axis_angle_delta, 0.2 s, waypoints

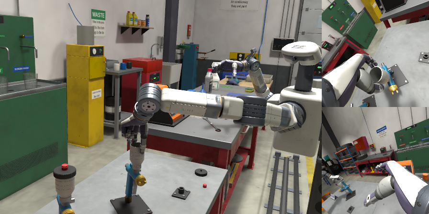R 451 -77 470, -1 90 -43, 94 16 31, 96, tips 15 -12 123, 21 106 124, 4 106 125, -13 107 122, -28 104 102. L 480 673 265, 0 0 -100, -87 50 0, 62, tips 15 -8 125, 24 -86 126, 6 -85 125, -10 -40 64, -22 -40 56. Base. Camera -90 1501 654, 49 -84 -24, -86 -51 5

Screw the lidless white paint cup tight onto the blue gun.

right position: 0.0 0.0 0.0
left position: -0.1 0.1 0.0; rotation: -0.01 0.04 1.00 12.2; gripper: 6.2; thumb: 0.0 0.0 0.0; index: -0.1 0.0 0.0; middle: 0.0 0.0 0.0; ring: 0.0 0.0 0.1; little: 0.1 0.1 0.3
base: 0.0 0.0 0.0
